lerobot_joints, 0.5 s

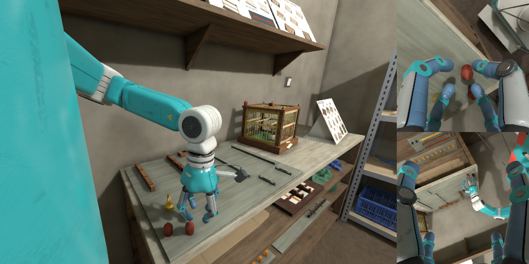R joints 62 63 -20 109 124 -97 -48, 367 -203 435, -15 62 -77, -39 68 62, 126, tips 0 -73 123, 72 0 123, 0 72 123, -72 0 123. L joints 36 73 -61 129 -116 78 -28, 305 325 71, 0 1 -100, -2 -100 -1, 36, tips 0 25 123, 25 0 123, 0 -25 123, -25 0 123. Torso joints 512. Base. Head 55 16. Camera 129 77 354, 55 79 -28, 82 -57 0
{"right_j1.pos": 61.7, "right_j2.pos": 62.7, "right_j3.pos": -20.1, "right_j4.pos": 108.8, "right_j5.pos": 124.1, "right_j6.pos": -96.7, "right_j7.pos": -48.5, "right_grip.pos": 100, "right_thumb_x.pos": 0.0, "right_thumb_y.pos": -72.6, "right_thumb_z.pos": 123.2, "right_index_x.pos": 72.4, "right_index_y.pos": 0.0, "right_index_z.pos": 123.3, "right_middle_x.pos": 0.0, "right_middle_y.pos": 72.4, "right_middle_z.pos": 123.3, "right_ring_x.pos": -72.4, "right_ring_y.pos": 0.0, "right_ring_z.pos": 123.3, "left_j1.pos": 36.2, "left_j2.pos": 73.3, "left_j3.pos": -61.3, "left_j4.pos": 128.7, "left_j5.pos": -115.9, "left_j6.pos": 77.6, "left_j7.pos": -27.6, "left_grip.pos": 29, "left_thumb_x.pos": 0.0, "left_thumb_y.pos": 24.6, "left_thumb_z.pos": 122.9, "left_index_x.pos": 24.6, "left_index_y.pos": 0.0, "left_index_z.pos": 123.1, "left_middle_x.pos": 0.0, "left_middle_y.pos": -24.8, "left_middle_z.pos": 122.6, "left_ring_x.pos": -24.6, "left_ring_y.pos": 0.0, "left_ring_z.pos": 122.9, "t1.pos": 512.3, "forward.pos": 0.0, "left.pos": 0.0, "turn_left.pos": 0.0, "pan.pos": 55.0, "tilt.pos": 16.1}

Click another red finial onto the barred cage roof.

{"right_j1.pos": 61.7, "right_j2.pos": 62.7, "right_j3.pos": -20.1, "right_j4.pos": 108.7, "right_j5.pos": 124.1, "right_j6.pos": -96.8, "right_j7.pos": -48.5, "right_grip.pos": 100, "right_thumb_x.pos": 0.0, "right_thumb_y.pos": -72.5, "right_thumb_z.pos": 123.2, "right_index_x.pos": 72.3, "right_index_y.pos": 0.0, "right_index_z.pos": 123.3, "right_middle_x.pos": 0.0, "right_middle_y.pos": 72.3, "right_middle_z.pos": 123.3, "right_ring_x.pos": -72.3, "right_ring_y.pos": 0.0, "right_ring_z.pos": 123.3, "left_j1.pos": 36.2, "left_j2.pos": 73.3, "left_j3.pos": -61.3, "left_j4.pos": 128.7, "left_j5.pos": -115.9, "left_j6.pos": 77.6, "left_j7.pos": -27.6, "left_grip.pos": 28, "left_thumb_x.pos": 0.0, "left_thumb_y.pos": 24.7, "left_thumb_z.pos": 123.0, "left_index_x.pos": 24.4, "left_index_y.pos": 0.0, "left_index_z.pos": 123.3, "left_middle_x.pos": 0.0, "left_middle_y.pos": -24.9, "left_middle_z.pos": 122.6, "left_ring_x.pos": -24.7, "left_ring_y.pos": 0.0, "left_ring_z.pos": 122.8, "t1.pos": 512.3, "forward.pos": -28.7, "left.pos": 0.2, "turn_left.pos": -0.2, "pan.pos": 55.0, "tilt.pos": 16.1}
